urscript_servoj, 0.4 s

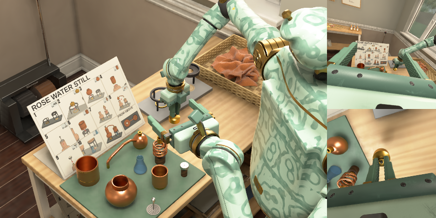R joints -1 95 -40 108 93 -55 96, 265 -513 125, 0 -2 -100, -87 -49 1, 13. L joints 55 27 -40 130 -131 56 -3, 396 -43 544, 30 -95 -7, -95 -31 2, 110. Torso joints 447. Base. Camera 627 830 1319, -18 -74 -65, -97 23 0
servoj([-0.0186, 1.6594, -0.7006, 1.8857, 1.6201, -0.9541, 1.6791]) # right
rq_move(226) # right
servoj([0.9542, 0.4667, -0.6960, 2.2652, -2.2936, 0.9743, -0.0567]) # left
rq_move(0) # left
set_torso([0.447])
set_base([0.000, 0.000, 0.0000])

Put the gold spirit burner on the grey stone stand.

servoj([0.0039, 1.6855, -0.7267, 1.5866, 1.9265, -0.9335, 1.2213]) # right
rq_move(255) # right
servoj([0.9550, 0.4665, -0.6964, 2.2650, -2.2942, 0.9751, -0.0562]) # left
set_base([0.000, 0.000, 0.0005])
